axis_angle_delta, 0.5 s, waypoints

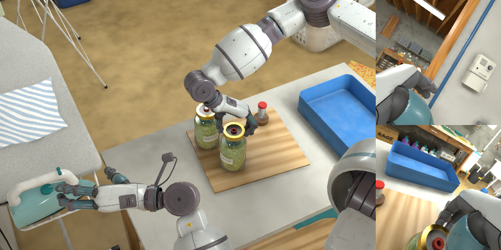R 589 -82 195, 1 -1 -100, -80 -61 0, 67, tips 21 15 153, 30 102 154, 6 102 154. L 627 502 474, 95 0 -31, -10 -95 -31, 119, tips 21 14 152, 30 -130 154, 6 -130 154. Base. Camera -82 897 1481, 46 -51 -73, -77 -64 -4

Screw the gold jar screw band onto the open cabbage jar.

right position: -0.4 -0.1 -0.8; rotation: 0.01 0.00 -1.00 46.6; gripper: 5.2; thumb: 0.3 3.8 -0.8; index: -0.1 -2.7 -0.4; middle: 0.0 -1.4 -0.3
left position: 0.1 0.0 -0.1; thumb: 0.0 0.0 0.0; middle: 0.0 0.0 0.0
base: 0.0 0.0 0.0
